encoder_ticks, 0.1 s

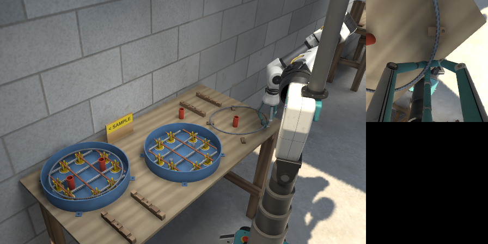R joints 50 126 -95 136 -104 47 25, 110 -439 44, 0 0 -100, -99 17 0, 0, tips 0 -3 198, 4 3 198, -4 3 198. Torso joints 390. Base. Camera 124 1091 1073, 23 -79 -57, -95 -30 4
2619,3477,970,3600,869,2582,2332,0,0,-3,198,4,3,198,-4,3,198,390,0,0,2048

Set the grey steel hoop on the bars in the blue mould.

2615,3545,1075,3621,995,2641,2256,31,0,20,187,-26,-15,181,27,-16,180,390,0,0,2048
